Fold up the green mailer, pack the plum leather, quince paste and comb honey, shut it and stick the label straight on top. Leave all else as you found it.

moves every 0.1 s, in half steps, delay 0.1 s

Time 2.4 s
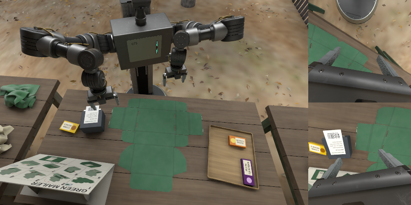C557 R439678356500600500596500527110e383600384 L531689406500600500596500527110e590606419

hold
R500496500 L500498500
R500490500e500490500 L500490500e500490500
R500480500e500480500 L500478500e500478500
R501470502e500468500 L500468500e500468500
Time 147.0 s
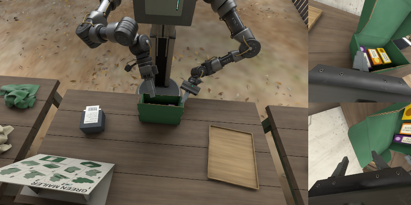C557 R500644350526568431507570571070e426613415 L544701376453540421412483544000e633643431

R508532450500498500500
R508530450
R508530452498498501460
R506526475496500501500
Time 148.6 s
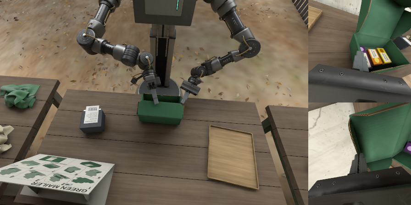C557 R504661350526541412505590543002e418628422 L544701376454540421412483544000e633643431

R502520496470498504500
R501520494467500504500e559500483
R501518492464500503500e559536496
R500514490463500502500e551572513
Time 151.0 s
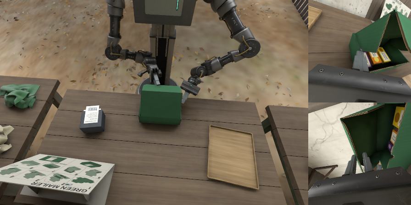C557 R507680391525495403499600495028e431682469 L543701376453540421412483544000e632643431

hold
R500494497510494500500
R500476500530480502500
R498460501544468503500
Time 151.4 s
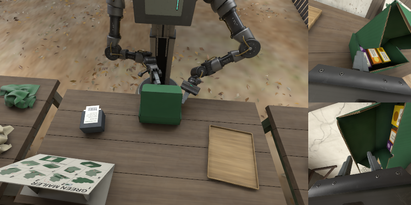C557 R508680391527498404500600498045e430682469 L543701376453540421412483544000e632643431

R494454502547464504500
R491456502544466503500e387380401
R490464500538472503500
R489472496531478503500
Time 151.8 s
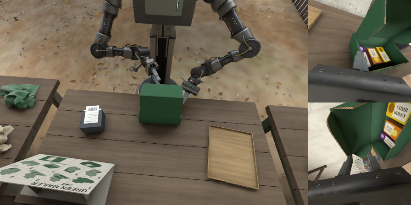C557 R507671392547526416495596527045e411667455 L543701376453540421412483544000e633643431

R489476496528480503500
R488474494530480502519
R486474489535484502500
R485474484542488504500
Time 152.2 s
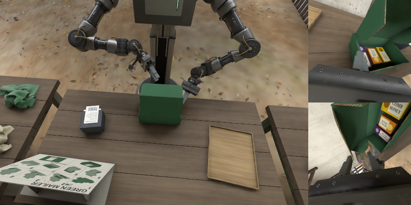C557 R505664392558541430489589544045e396636438 L543701376453540421412483544000e633643431

R486470473549498504500
R487466462555512504500
R489460452561522505500e553360454
R490458446562524507500
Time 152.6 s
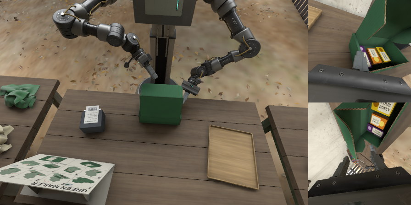C557 R503658388559561447488571569064e398605427 L543701376453540421412483544000e633643431

R490460444559526506500
R492462445558526505500
R493476437552522504500
R494502425541516503500
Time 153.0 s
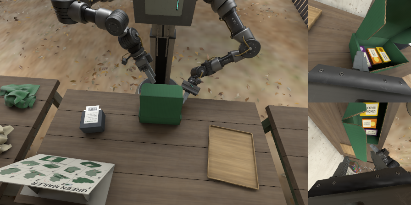C557 R500649378549581467501537593064e409586421 L543701376453540421412483544000e632643431

R495516437525510503500
R498514466
hold
hold
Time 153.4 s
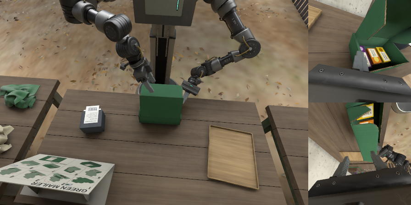C557 R500649367545587481509517598064e419584417 L543701376453540421412483544000e633643431

hold
R499526496
R499550496500498500500
R499562498500496500500e502532496
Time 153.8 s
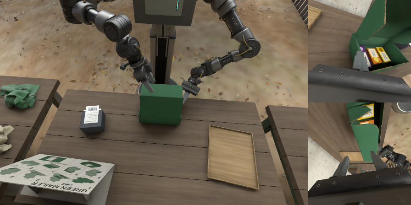C557 R499650367545587480509518598064e419585417 L543701376453540421412483544000e632643431

R498558501e499526498
R501550514500498500500
R501544527
R501538533
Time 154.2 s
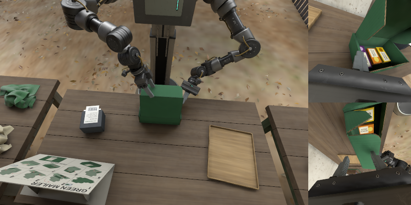C557 R499662369546587481507518598064e418591417 L543701376453540421412483544000e633643431

R502538534
R501542530
R502546524
R501548520
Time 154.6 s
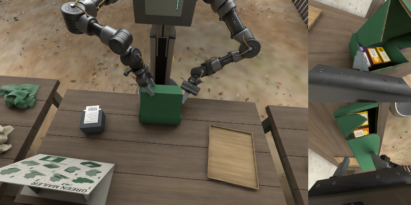C557 R500669377546587481507518598064e415596418 L543701376453540421412483544000e633643431

R501548517
R501544507
R499540496
R499534486
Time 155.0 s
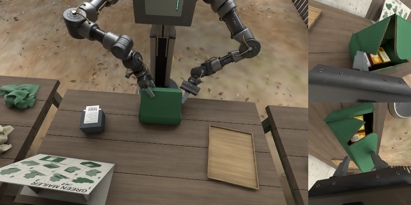C557 R500678381546587481506518598064e414603418 L543701376453540421412483544000e633643431

R499532480
R500528477
R499526480500500500504
R501538489503500500500
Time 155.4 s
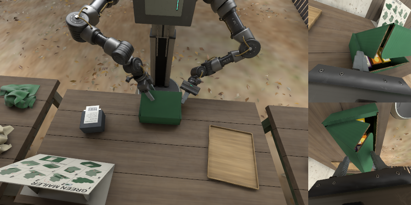C557 R500684378546587482506517598065e416607418 L543701376453540421412483544000e633643431

R500552497504500499515e508526501
R499554496504500499500
R499544493503500500503
R499536496
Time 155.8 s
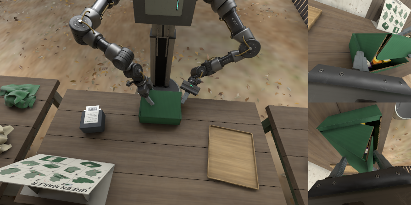C557 R500692378546587484506515599080e417611418 L543701376453540421412483544000e632643431

R500526500503500500490
R501520507503500500490
R500516513503500500486
R501514517
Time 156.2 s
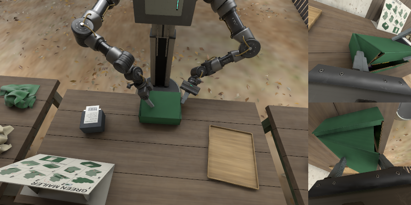C557 R500696378546587483506516599083e418614418 L543701376453540421412483544000e632643431

R503516526507500502520
R512518531513500513500
R521522532519500521500
R522520521518500516500
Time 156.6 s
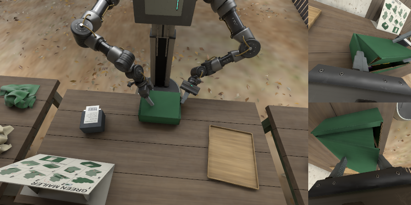C557 R500697381543589482508516598088e418614418 L543701376453540421412483544000e633643431

R513522513515498506500
R504522512513498500500
R499522508510498500500
R500520503
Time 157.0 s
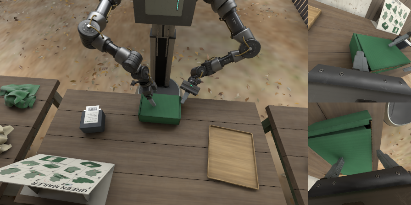C557 R503701385537592490507508599099e425615416 L543701376453540422412483544000e632643431

R502520499503500500497
R502516499
hold
hold
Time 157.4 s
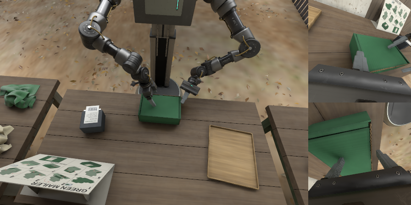C557 R503702385537592490507508599096e425616416 L543701376453540421412483544000e632643431

hold
hold
R490468498e492468496 L507478505
R475428494506498501500 L510434502509500492500
R452426488484498500500 L504418473515496493500e521408462
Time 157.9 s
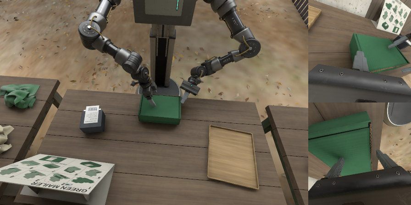C557 R502701386537593491507507600096e425614416 L544700377453542422412483544000e633642431

R431464497463496499500 L498444453524494488500e493386437
R407496496453496499500 L498470422524492486500e471384429
R387510488452498498500 L504486394524490486533
R378518486452498498500 L509496377529490485500
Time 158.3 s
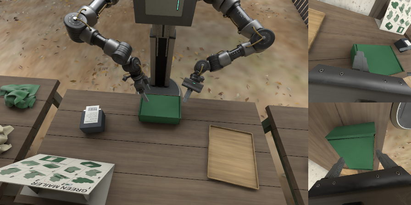C557 R489691384537589473504528596096e408609421 L544688368459554427409484539000e634622421

R380516489453496499460e376542601 L511498380535488482500
R382514490450496499460e386544613 L502496413543486480500
R379516490448496499460e399550623 L490494462551482477500
R376516490446496497460e419552622 L474492531548482477500
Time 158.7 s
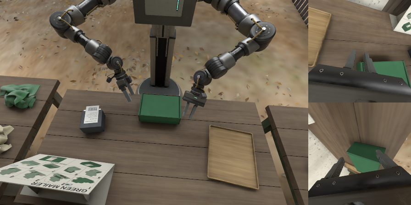C557 R464695381538575446502558581090e383617442 L545687344472574439405487528032e618608408

R375516488445496498460e440548610 L465494587539484479500
R376514487445496498472e459544592 L463496610536486481500
R382512487448496499500e477540570 L465496603536488481500
R382516487450498499500e492544553 L473498571528492487500
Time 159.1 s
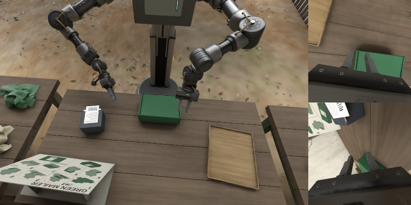C557 R439698379540550423501584555034e370626464 L538685356490591461401495513033e600600402

R378518486450498499500e506552536 L485502535515496493500
R386516486448496499500
R403510488448496499500
R431508494458496498500
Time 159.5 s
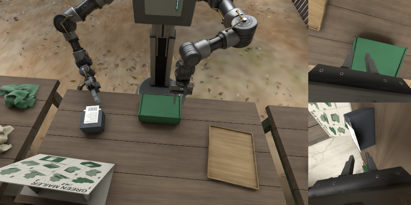C557 R414701377542521412500597523033e370636472 L535684365497596472400499509033e592598400

R468506498477498500500
R494502499
hold
hold
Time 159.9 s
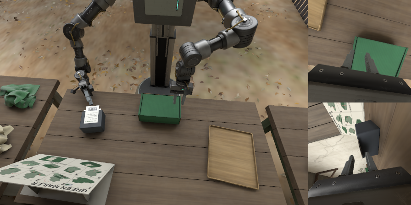C557 R404702377544504410499600504033e376647473 L535684365497596473400499509033e592598400

hold
hold
R501500502
R503498503
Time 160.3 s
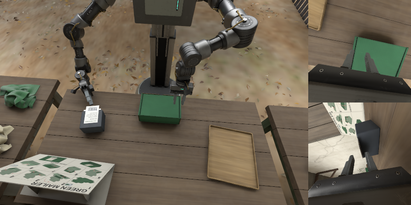C557 R405702377543504410499600504033e376647473 L535684365497596473400499509033e592598400

R503498503
hold
hold
R500500497
R507504484
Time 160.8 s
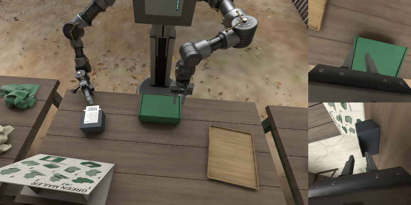C557 R405702377543504410499600504033e376647474 L535684366497596473400499509033e592598401

R515510467
R521510460
R521504460
R513500474
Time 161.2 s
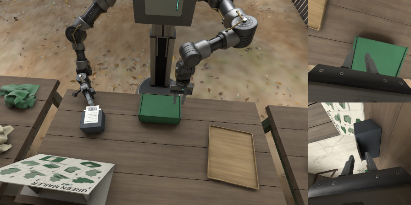C557 R408703370543503410500600504033e380649470 L535684365497596473400499509033e592598400

R505500491500500500500
hold
R501500502500500500467
R500500500
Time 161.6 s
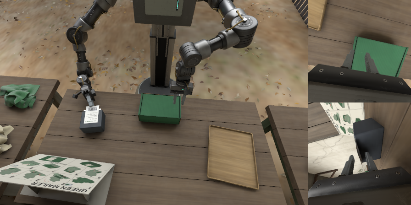C557 R409703368544503410500600504033e381650468 L535684366497596472400499509033e592598400

hold
hold
hold
hold
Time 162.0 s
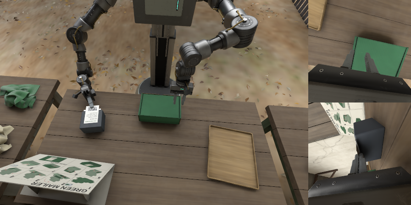C557 R409703368543503410500600503000e381650468 L535684366497596472400499509033e592598400

hold
hold
R501452507
R508406514
R543404522502502499500
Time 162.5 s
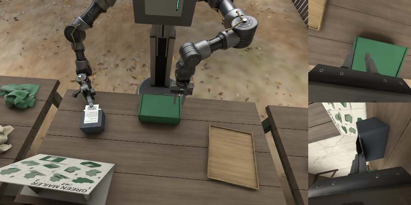C557 R409697368543503410500600504000e379648468 L535685365497596473400499509033e592598401

R583438523503504500500
R614470521503506500500
R623492516503506500500e520516476
R629502517504506499500e535534467
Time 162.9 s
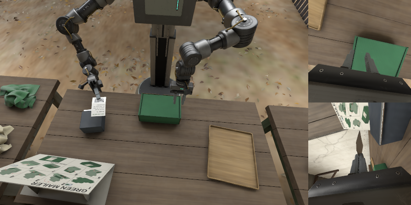C557 R427686373540505408500600505000e372637471 L535684366497596472400499509033e592598401

R625502518503506500500e543542468
R629502519503506500500e553552467
R629502519503506500500e565558466
R628502518504506499500e573562467
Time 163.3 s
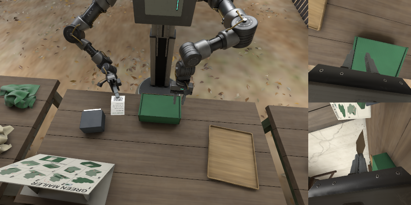C557 R453687376536507407500600508000e380646464 L535684366497596472400499509033e592598401

R628502518504506499500e586566469
R628502518503506500500e598570472
R629502519503506500500e609570476
R627502521503506500500e617566483
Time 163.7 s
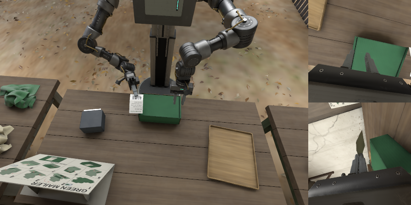C557 R479687379532510406500599510000e397659457 L535685365497596473400499509033e592598401

R626502519503508500500e625562489
R625502518504508499500e632556498
R618502518504508499500e629558519
R575500514e585540526
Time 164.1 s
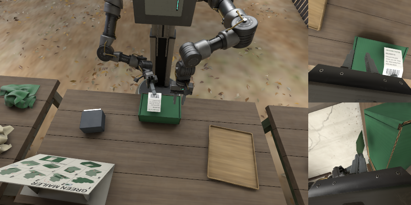C557 R505687382527512404501599513000e423672454 L535684365497596473400499509033e592598401

R528500506
hold
hold
hold
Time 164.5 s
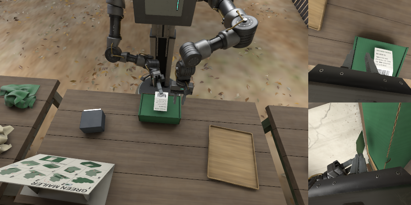C557 R512688383525513404501599514000e434677457 L535684366497596472400499509033e592598400

hold
hold
R500498503
hold
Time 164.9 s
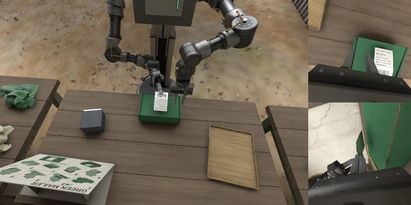C557 R512687383525513404501599514000e433677457 L535684366497596473400499509033e592598401

hold
hold
hold
R500514500 L473510499
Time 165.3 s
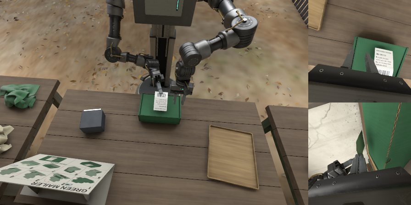C557 R512687384525513404501599514000e433677457 L535684366497596473400499509033e592598400

R500530500500498500500 L443518497
R498538501 L428522497
R494536499500498500500 L428522494500498500500
R498536501 L435526496
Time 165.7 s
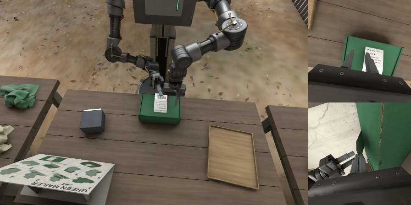C557 R511693384526513404501599514000e433678459 L524688365497596473400499509033e583600400

R501534502 L439532498500498500500
R503520500 L446542497
R500508500 L455550498
L473542499
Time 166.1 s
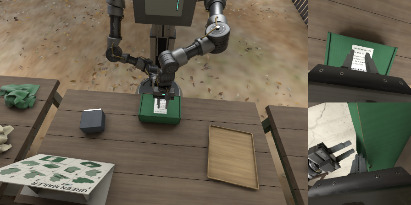C557 R512699384527513405501599514000e434679461 L512696364498596473400500508033e568606401

L490530500
L500516500
L503514500
L503514500
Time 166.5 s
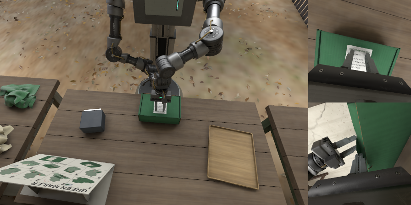C557 R511699384527513405501599514000e433679461 L510701364497596473400499508033e564610402

R500498500500500500516 L501516502
R501494502 L503516500
R501488502
R501490502
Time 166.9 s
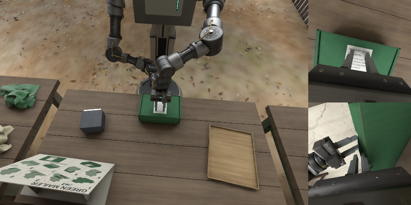C557 R511698384527513404501599514016e433678460 L510701364497596472400500508033e564611402

R501496502
hold
hold
hold
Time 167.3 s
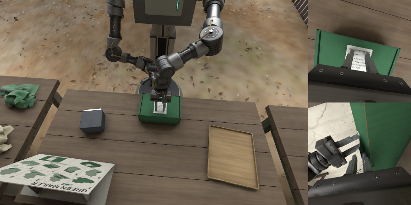C557 R511697384527513404501599514016e433678460 L510701364497596472400500508033e564611402

hold
R499502496
R498502494
hold
hold
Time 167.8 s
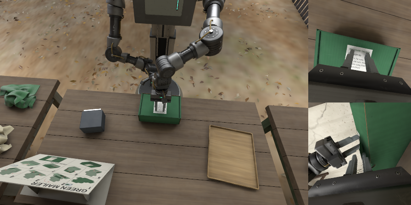C557 R511697384527513404501599514016e433678460 L510701364497596472400500508033e564611402

hold
R486496534e484504513
R470490571e465516546 L501514502
R448484578e446526580 L502502506
R429478565e430518585 L503492513
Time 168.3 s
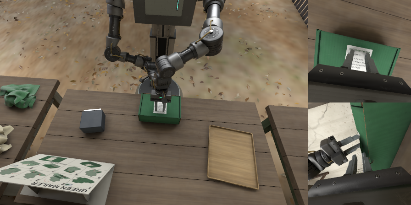C557 R509696390527513405501599514016e430680464 L510701364497596472400499508033e564611402

R416472552 L503492529
R412470548 L503498539e513492497
R411472543e412480556 L504510530
R415474541e416476558 L502512512
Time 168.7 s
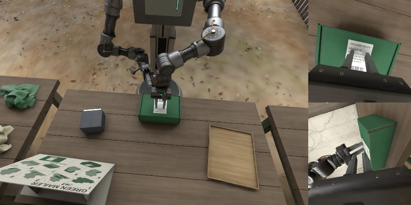C557 R493691402527513405501599514016e415680477 L510701369497596473400499508033e566610402

R446482526e446482538 L500516500
R479492509 L498518501
L499504506
L501490514
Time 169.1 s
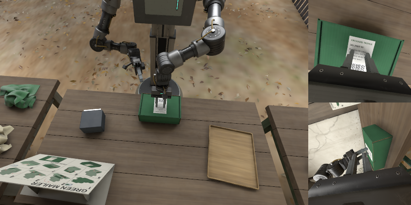C557 R482687409527513405501599514016e403677486 L511702371498596472400500508033e566610402

L501490527
L503498539
L501508530
L500514513
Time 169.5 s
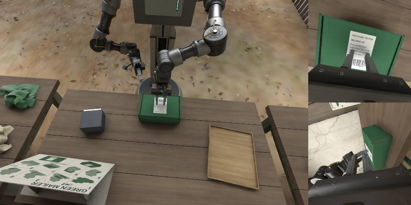C557 R482687408527513405501599514016e403677486 L511701376497596473400500508033e568610401

R500502497 L500518500
L500516500
L502504506
L501490514
